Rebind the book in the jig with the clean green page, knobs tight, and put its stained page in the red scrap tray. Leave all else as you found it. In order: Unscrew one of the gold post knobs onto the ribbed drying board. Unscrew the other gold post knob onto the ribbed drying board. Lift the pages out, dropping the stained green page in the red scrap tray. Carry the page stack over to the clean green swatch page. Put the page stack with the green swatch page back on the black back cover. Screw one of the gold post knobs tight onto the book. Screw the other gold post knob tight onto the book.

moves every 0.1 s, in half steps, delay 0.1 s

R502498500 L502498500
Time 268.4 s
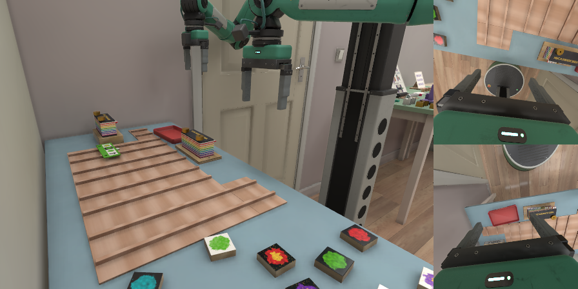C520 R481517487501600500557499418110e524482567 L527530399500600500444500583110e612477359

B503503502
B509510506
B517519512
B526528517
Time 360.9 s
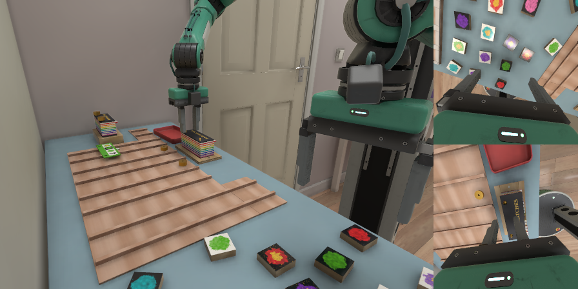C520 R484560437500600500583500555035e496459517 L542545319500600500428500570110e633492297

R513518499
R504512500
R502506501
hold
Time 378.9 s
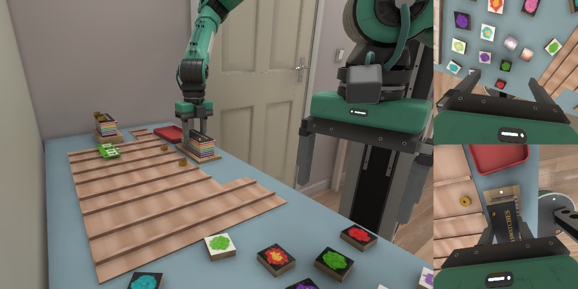C520 R483569441500600500583500556048e498462517 L542545319500600500428500570110e633493297

hold
hold
hold
hold
hold
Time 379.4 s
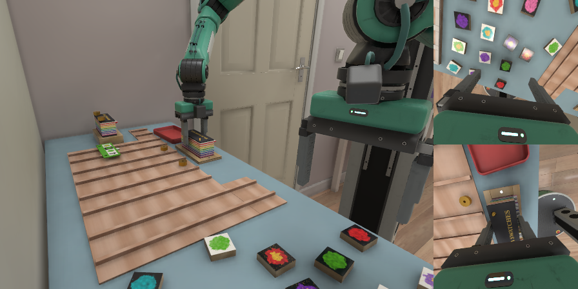C520 R483569441500600500583500556054e498462517 L542545319500600500428500570110e633493297

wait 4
R502496501
hold
hold
hold
R504496500502500501491
hold
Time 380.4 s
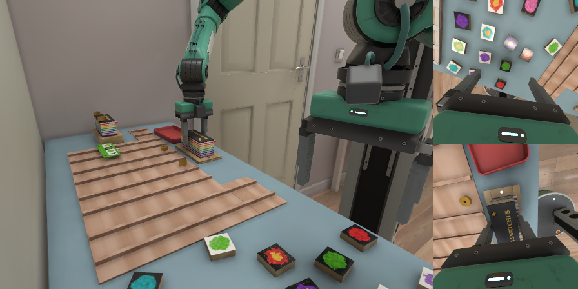C520 R483569441500600500583500556048e498462517 L542545319500600500428500570110e633493297

R503498499
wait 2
R503496499
R503492499
R503486499
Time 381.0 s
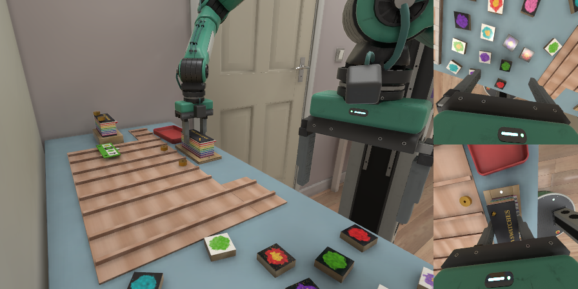C520 R483568441500600500583500556048e497462517 L542545320500600500428500570110e633493297

R503482499
R502478501
R502476501
R503476499
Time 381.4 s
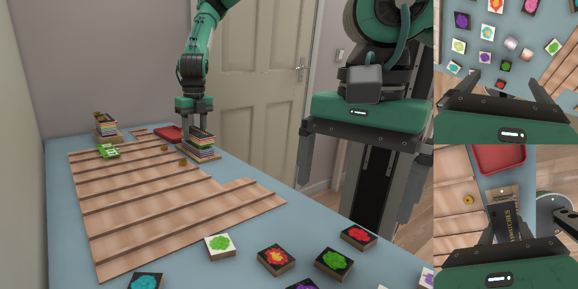C520 R483564441500600500583500556048e496458518 L542545319500600500428500570110e633493297

R502476501
R502472501
R504478500
R504488500
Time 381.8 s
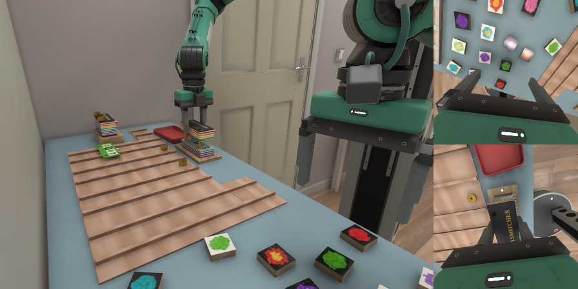C520 R484559441500600500583500556048e495454519 L542545319500600500428500570110e633493297

hold
R502498501
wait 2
R495498513
R484498530
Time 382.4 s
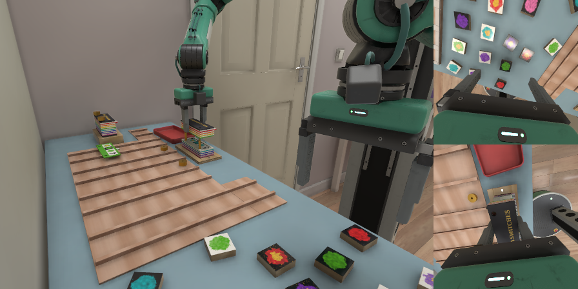C520 R483559441500600500583500556048e494453519 L542545319500600500428500570110e633493297

R471498551
R459496570
R451496584
R448498587
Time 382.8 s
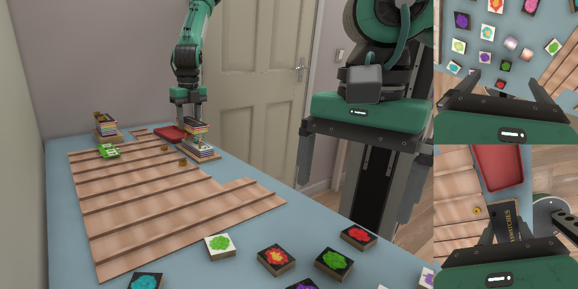C520 R476559454500600500583500555048e491439521 L542545320500600500428500570110e633493297

R448506587500496500500
R448518585500494500500
R456530577500490500500
R463538565500488500500
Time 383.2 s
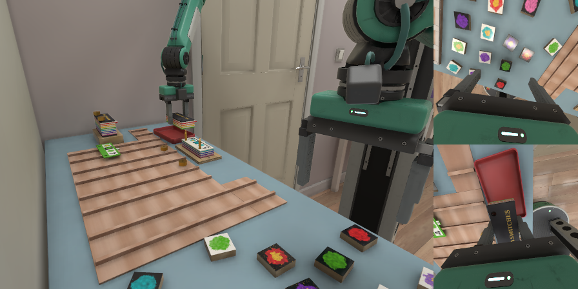C520 R464562473500600500581500558048e489432521 L542545319500600500428500570110e633493297

R476532544499490502500
R487522527501494503500
R495508511
R501500503
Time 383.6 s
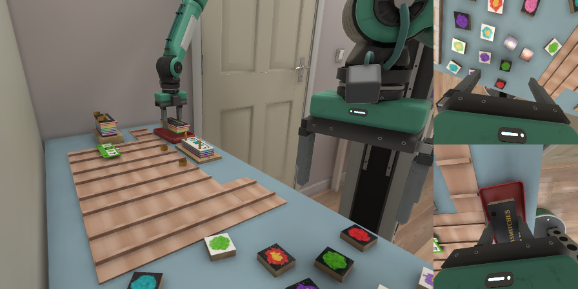C520 R458569481500600500578500563048e491436521 L542545320500600500428500570110e633493297

hold
hold
R500508504
R497520507500502500500
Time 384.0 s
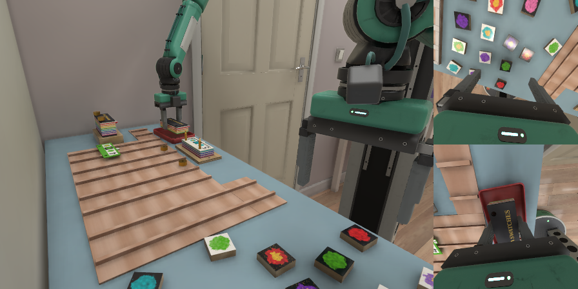C520 R458569482500600500577500563048e491437522 L542545319500600500428500570110e633493297

R498526504
R502526501
R504520502
R504514502500500500500
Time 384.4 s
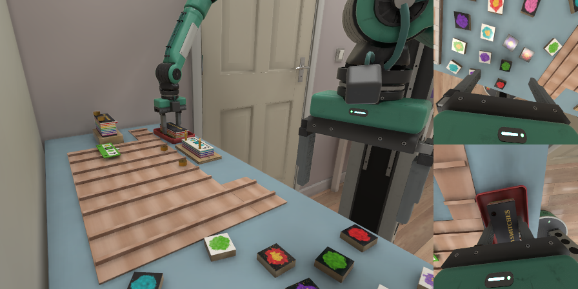C520 R458575482500600500578500563048e493444522 L542545320500600500428500570110e633493297

hold
R503502499
hold
hold
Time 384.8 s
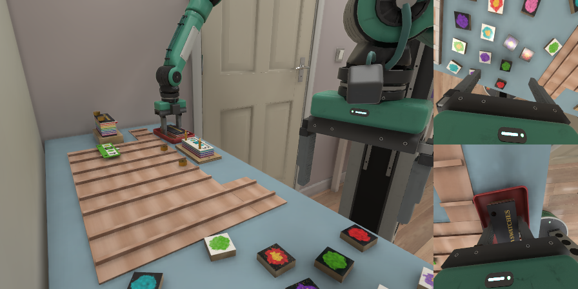C520 R457576482500600500578500563048e493445522 L542545319500600500428500570110e633493297

R502498501
hold
hold
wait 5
R502498501500500500510
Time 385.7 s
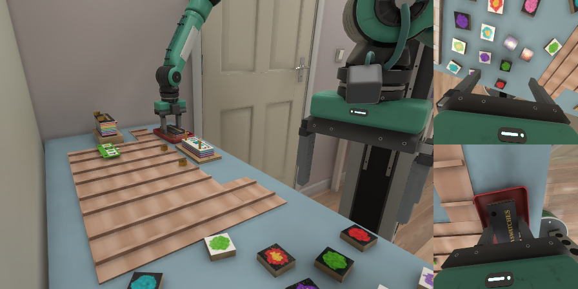C520 R457576482500600500578500563048e493445522 L542545319500600500428500570110e633493297

R502498501500500500505
hold
R503496499
hold
hold
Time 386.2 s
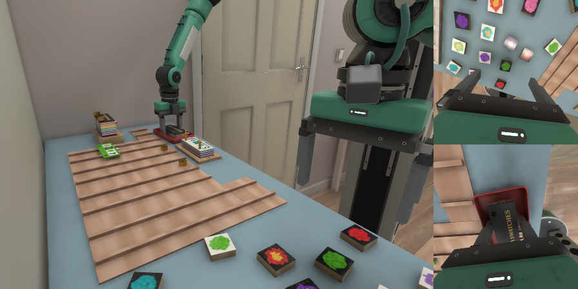C520 R457576482500600500578500563058e493445522 L542545319500600500428500570110e633493297

hold
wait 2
R503496499
R504492500
hold
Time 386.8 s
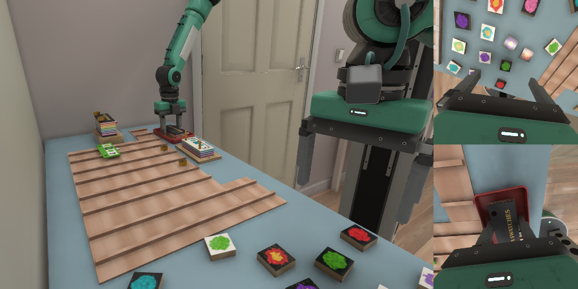C520 R457576482500600500578500563053e493444522 L542545319500600500428500570110e633493297

hold
R502496501500500500491
hold
hold
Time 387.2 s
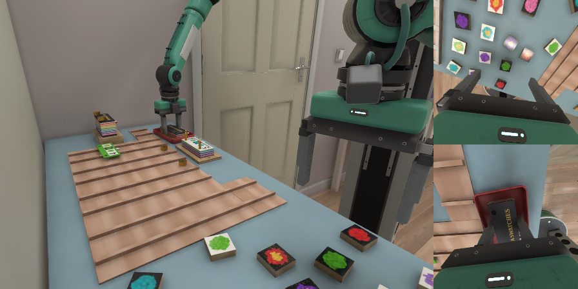C520 R457575482500600500578500563048e493444522 L542545319500600500428500570110e633493297

R503488499
R503474499
R502466501
R504468500
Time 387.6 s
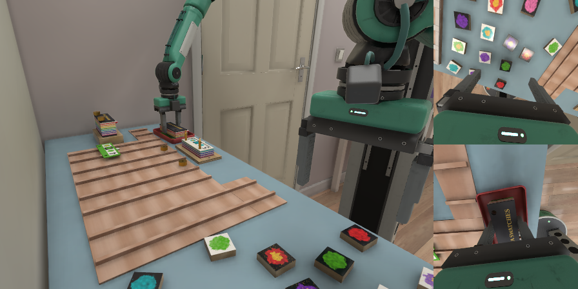C520 R457571482500600500578500562048e492439522 L542545319500600500428500570110e633493297

R503476499
R503488499
hold
hold
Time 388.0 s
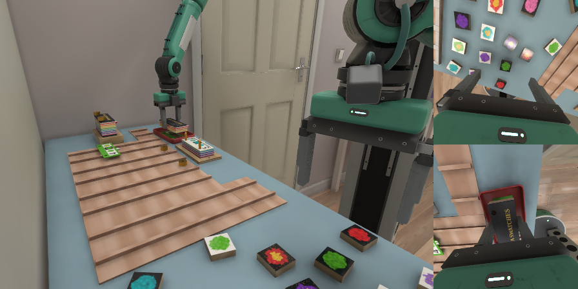C520 R457568482500600500578500563048e491436521 L542545319500600500428500570110e633493297

R492496488
R481496473
R464498451
R449498434
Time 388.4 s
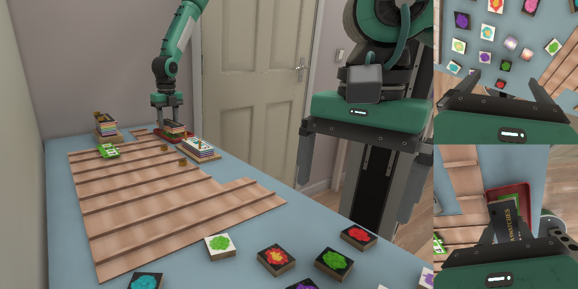C520 R453568476500600500578500563048e491441521 L542545319500600500428500570110e633493297

R439498421
R436496418
R434496413
R435498415
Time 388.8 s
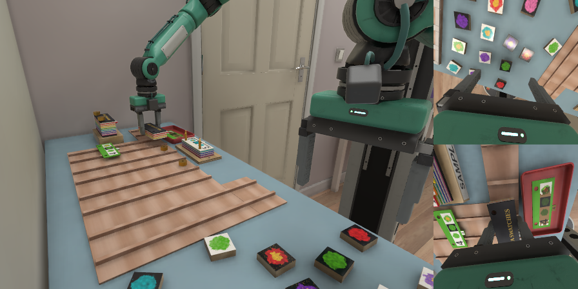C520 R438568458501600500578499563048e491459512 L542545319500600500428500570110e633493297

R437500416499502502500
R437500416499504502500
R442500420499506502500
R449500430502506501500
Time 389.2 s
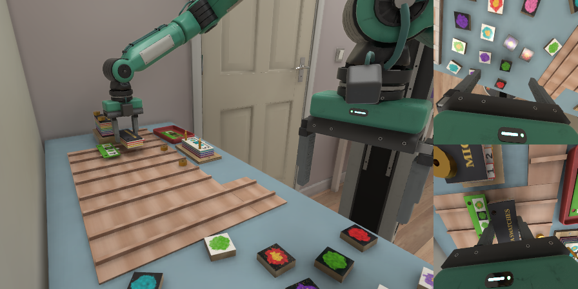C520 R424569440500600500579500561048e487472495 L542545319500600500428500570110e633493297

R462500450502504501500
R476498469499502502500
R491498485
hold
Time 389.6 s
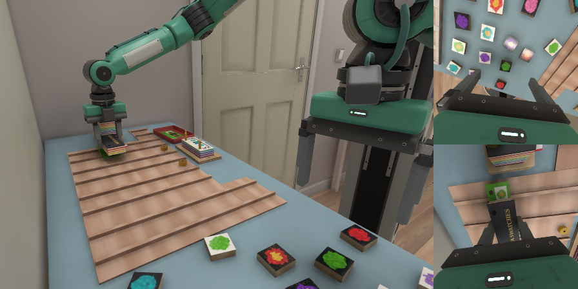C520 R417569432500600500581500559048e485476485 L542545319500600500428500570110e633493297

hold
hold
hold
R496498509500502500500
R488498519
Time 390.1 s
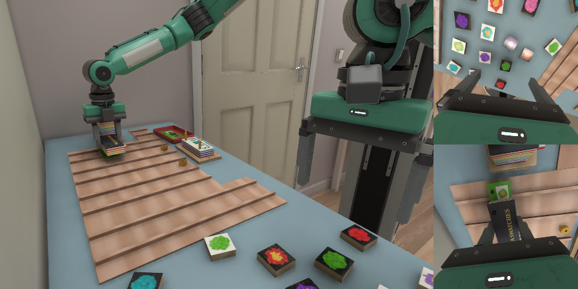C520 R417570432500600500581500559048e485476485 L542545319500600500428500570110e633493297

R481498527500504500500
R477502530
R485510520
R498514506
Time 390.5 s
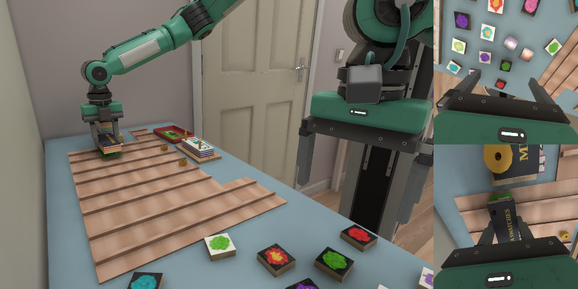C520 R413571438500600500582500557048e484476483 L542545320500600500428500570110e633493297

R503512499
R502508501
R504504502
hold
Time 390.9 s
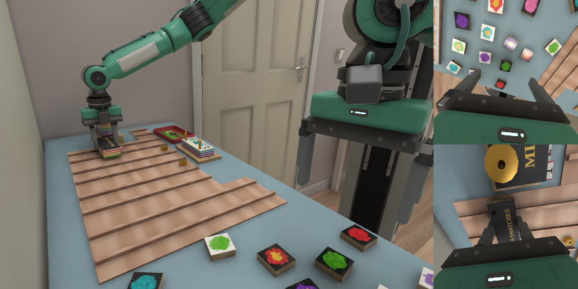C520 R412573438500600500582500557048e484477482 L542545319500600500428500570110e633493297

R504500502500502500500
hold
hold
R504500502500500500510
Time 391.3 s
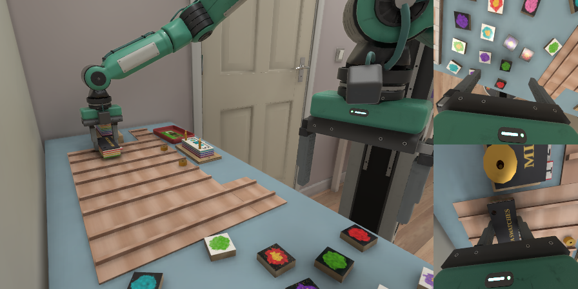C520 R412573438500600500582500557048e484478482 L542545319500600500428500570110e633493297

R504500502500500500505
hold
hold
hold
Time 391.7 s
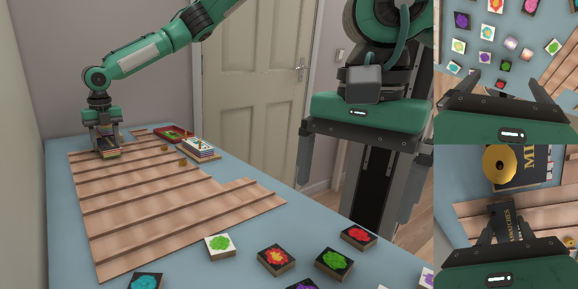C520 R412574438500600500582500557053e484478482 L542545319500600500428500570110e633493297

R503498499
R503500499
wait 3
R504498502
hold
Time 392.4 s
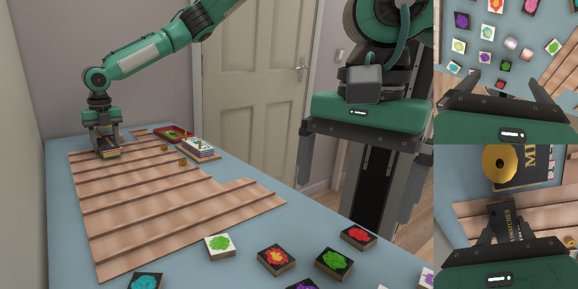C520 R412574438500600500582500557053e484478481 L542545319500600500428500570110e633493297

hold
R504496502
hold
hold
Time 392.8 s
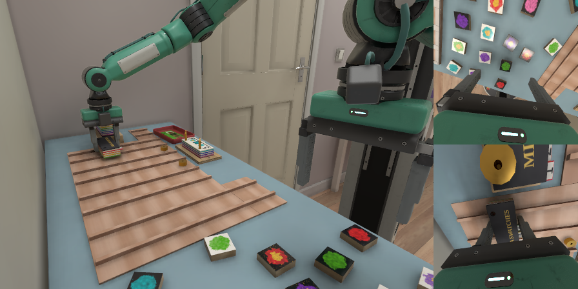C520 R412574438500600500582500557053e484478482 L542545319500600500428500570110e633493297

hold
R503498499
R501498498
hold
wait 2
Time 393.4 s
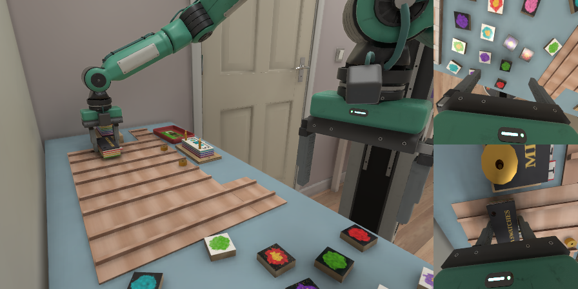C520 R412574438500600500582500557053e484478481 L542545319500600500428500570110e633493297

hold
hold
R503496499
hold
R503496499
hold
hold
R503496499500500500491
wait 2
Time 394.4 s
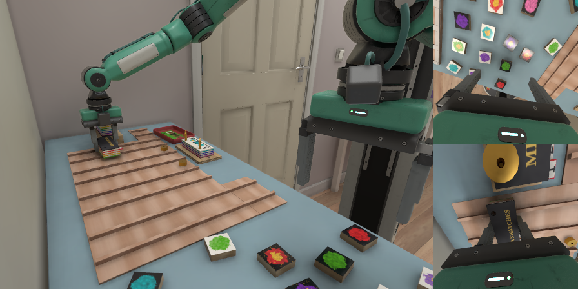C520 R412574438500600500582500557048e484478481 L542545319500600500428500570110e633493297

hold
R504490502
R504482502
R507474499
R514466493
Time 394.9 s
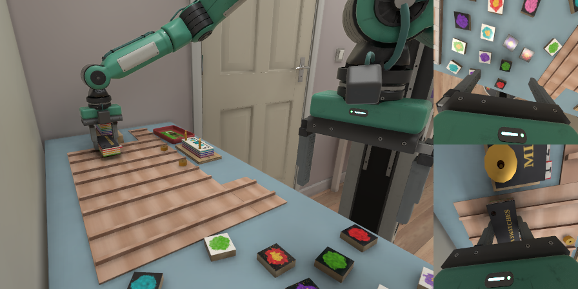C520 R413571438500600500582500557048e484477483 L542545319500600500428500570110e633493297

R515468489
R516476487
R514486493
hold
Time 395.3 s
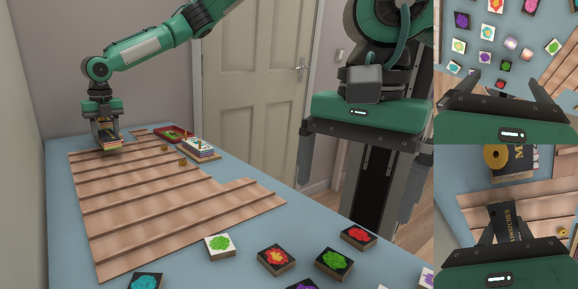C520 R415567435500600500582500557048e484475487 L542545319500600500428500570110e633493297

hold
hold
R503496499
R509494499
R522488500
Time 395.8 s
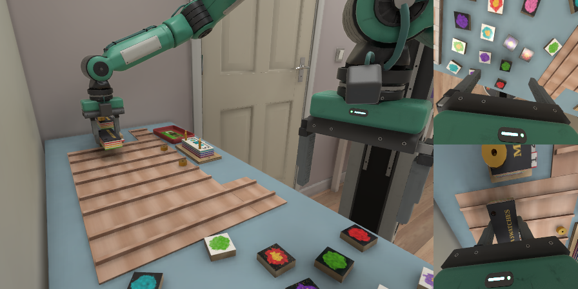C520 R416566435500600500582500557048e484475487 L542545319500600500428500570110e633493297

R542480504
R564470507
R581468507
R592470507
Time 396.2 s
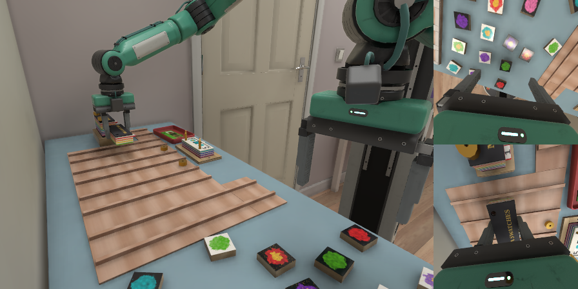C520 R428561436500600500582500557048e487469499 L542545320500600500428500570110e633493297

R598476508
R602484509500500500500
R604492510
R605498508
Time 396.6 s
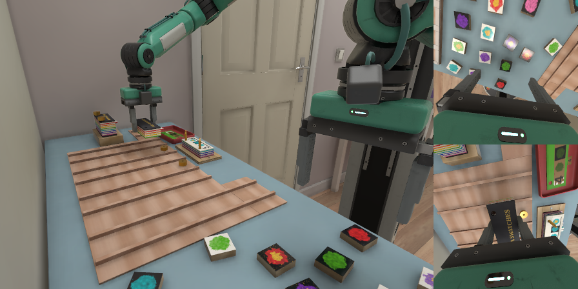C520 R450558438500600500582500557048e490460511 L542545319500600500428500570110e633493297

R605500508
R603500507
R600498508
R592498507498502499500
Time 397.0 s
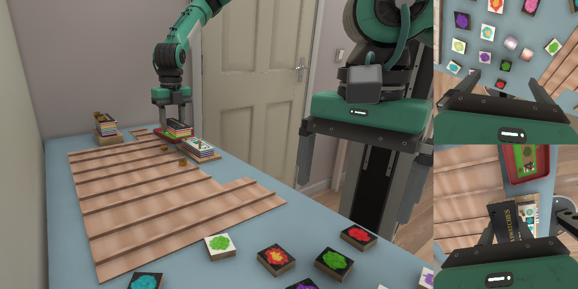C520 R472558440500600500583500557048e493455517 L542545319500600500428500570110e633493297

R573498506
R550500503
R529500503
hold
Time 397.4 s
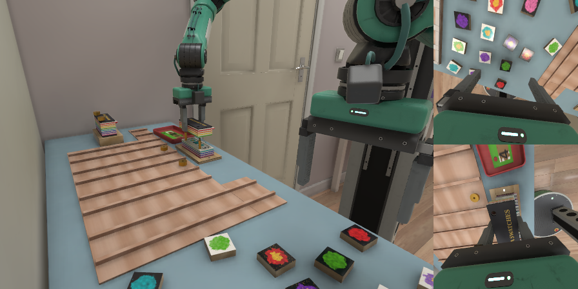C520 R484559441500600499583500556048e494453519 L542545319500600500428500570110e633493297

hold
hold
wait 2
R502502501
R502506501
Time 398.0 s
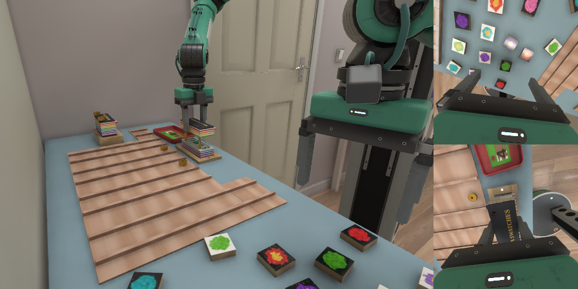C520 R484559441500600500583500556048e494453519 L542545319500600500428500570110e633493297

R503508499
R503508499
R503508499
R502508501
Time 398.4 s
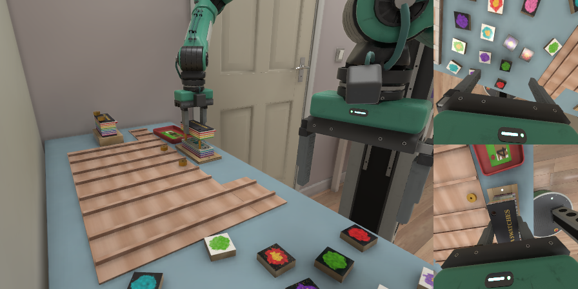C520 R484561441500600500583500556048e495455518 L542545319500600500428500570110e633493297

R504508502
R504506502
R503506499
R503508499
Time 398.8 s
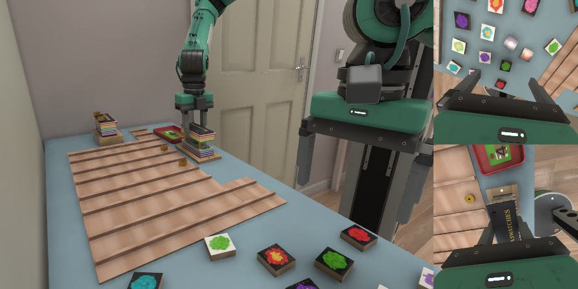C520 R484563441500600500583500556048e495457518 L542545319500600500428500570110e633493297

R503508499
R502508501
R502508501
R502508501
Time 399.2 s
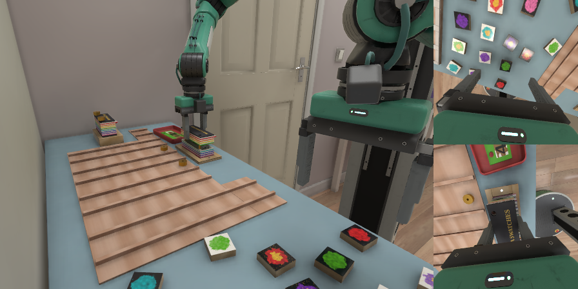C520 R484565441500600500583500556048e496459518 L542545319500600500428500570110e633493297

R502508501
R503508499
R504508500
R504506502
